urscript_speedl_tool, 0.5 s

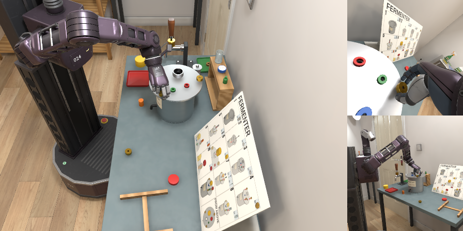R -37 780 776, -1 100 0, 39 0 -92, 29, tips 12 18 105, 20 60 105, 5 59 105, -8 35 48, -18 35 43. Base. Camera 1722, 1 76 65, 100 -1 0

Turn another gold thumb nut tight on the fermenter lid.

speedl(in_tool([0.001, -0.003, -0.001, 0.00, -0.01, -1.86]), a=5)
rq_move(146)
set_thumb([0.002, 0.001, 0.000])
set_index([0.000, 0.000, 0.000])
set_middle([0.000, 0.000, 0.000])
set_ring([0.000, -0.002, 0.010])
set_little([0.000, -0.003, 0.011])
set_base([0.000, 0.000, 0.000])
